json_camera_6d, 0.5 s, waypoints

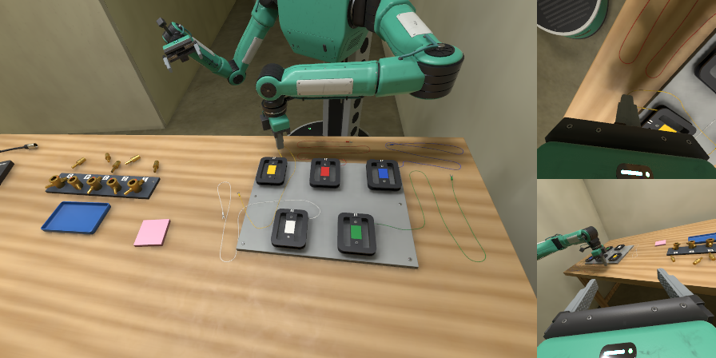R -306 -428 986, 38 76 -54, -90 43 -3, 110. L 35 -107 838, 13 67 73, 26 69 -68, 0. Camera 586, -13 -66 -74
{"right": {"position": [-0.306, -0.428, 0.986], "rotation": [-0.207, -0.496, -0.844, -0.903, 0.429, -0.031], "gripper": 0.110}, "left": {"position": [0.035, -0.107, 0.838], "rotation": [0.958, -0.277, 0.078, 0.255, 0.690, -0.677], "gripper": 0.000}}

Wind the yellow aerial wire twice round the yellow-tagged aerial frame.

{"right": {"position": [-0.307, -0.428, 0.988], "rotation": [-0.207, -0.496, -0.843, -0.903, 0.430, -0.031], "gripper": 0.110}, "left": {"position": [0.011, -0.101, 0.837], "rotation": [0.884, -0.414, 0.216, 0.447, 0.618, -0.646], "gripper": 0.001}}
